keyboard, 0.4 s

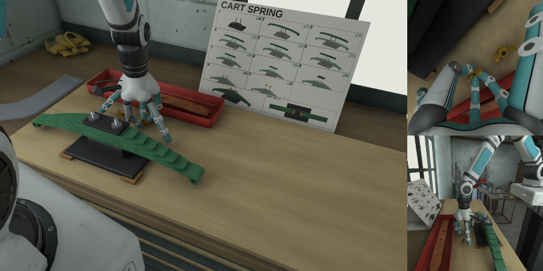R -157 516 646, -1 100 0, 52 0 86, 13, tips 0 -14 147, 112 -36 130, 8 11 147, -9 13 147, -112 -36 130. Base. Camera 546, 1 66 75, 100 -2 0

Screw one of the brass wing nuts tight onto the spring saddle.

> r29 x13 thumb 0 6 -4 index -7 3 6 middle -2 -4 -3 ring 3 -4 -3 little 8 2 6
